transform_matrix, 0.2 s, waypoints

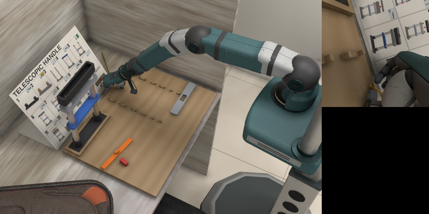R 773 78 18, 16 -29 -94, 86 50 -1, 7, tips 17 31 107, 18 63 108, 7 44 75. Base. Camera -82 989 1456, 34 -51 -79, -83 -56 1
matrix: -0.477 0.864 0.161 0.773 0.815 0.504 -0.287 0.078 -0.329 -0.006 -0.944 0.018; gripper: 0.007; thumb: 0.017 0.031 0.107; index: 0.018 0.063 0.108; middle: 0.007 0.044 0.075
base: 0.000 0.000 0.000

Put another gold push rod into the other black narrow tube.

matrix: -0.479 0.863 0.162 0.773 0.815 0.505 -0.284 0.077 -0.327 -0.004 -0.945 0.017; gripper: 0.003; thumb: 0.018 0.036 0.107; index: 0.019 0.058 0.108
